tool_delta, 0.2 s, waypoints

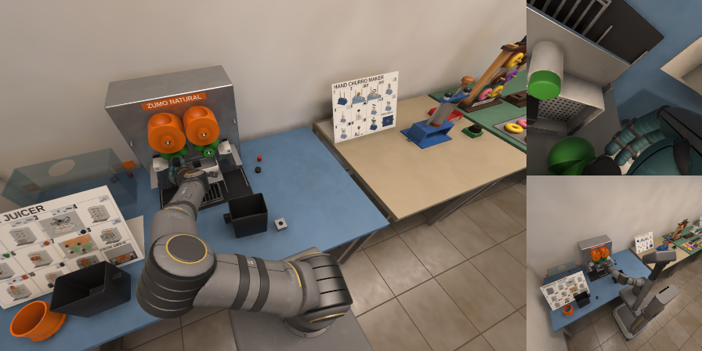R -307 547 507, -36 0 93, -60 76 -23, 41, tips 13 13 104, 18 66 106, 3 66 105. Base. Camera 785, 0 77 64, 100 0 0

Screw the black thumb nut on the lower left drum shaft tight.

R500501500500500500497t500503500i500497500m500497500 B500500500
